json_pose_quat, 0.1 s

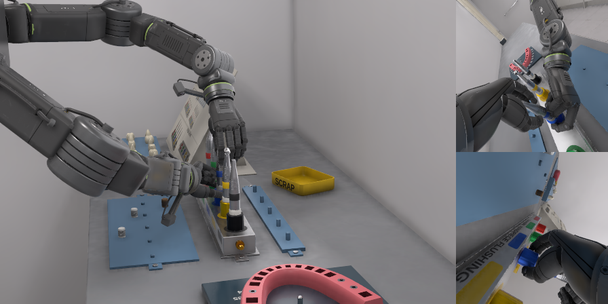R 543 6 55, 89 19 -41, -20 98 0, 23, tips 12 24 104, 19 61 105, 5 59 105, -8 34 48, -18 34 44. L 542 9 132, 0 2 -100, -10 100 2, 23, tips 13 -21 104, 18 -57 105, 3 -57 105, -10 -57 103, -23 -59 92. Base. Camera 329 -1433 514, 15 96 -25, 99 -16 -3
{"right": {"position": [0.543, 0.006, 0.055], "rotation": [0.541, -0.087, 0.835, 0.055], "gripper": 0.023, "thumb": [0.012, 0.024, 0.104], "index": [0.019, 0.061, 0.105], "middle": [0.005, 0.059, 0.105], "ring": [-0.008, 0.034, 0.048], "little": [-0.018, 0.034, 0.044]}, "left": {"position": [0.542, 0.009, 0.132], "rotation": [0.001, -0.048, 0.999, 0.011], "gripper": 0.023, "thumb": [0.013, -0.021, 0.104], "index": [0.018, -0.057, 0.105], "middle": [0.003, -0.057, 0.105], "ring": [-0.010, -0.057, 0.103], "little": [-0.023, -0.059, 0.092]}, "base": [0.000, 0.000, 0.000]}

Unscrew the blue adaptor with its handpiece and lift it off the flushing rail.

{"right": {"position": [0.541, 0.007, 0.056], "rotation": [0.535, -0.141, 0.828, 0.091], "gripper": 0.009, "thumb": [0.015, 0.042, 0.097], "index": [0.019, 0.053, 0.103], "middle": [0.004, 0.051, 0.103]}, "left": {"position": [0.541, 0.008, 0.132], "rotation": [0.003, 0.220, 0.975, 0.001], "gripper": 0.018, "thumb": [0.013, -0.024, 0.104], "index": [0.018, -0.053, 0.105], "middle": [0.003, -0.052, 0.105], "ring": [-0.010, -0.051, 0.102], "little": [-0.023, -0.054, 0.092]}}
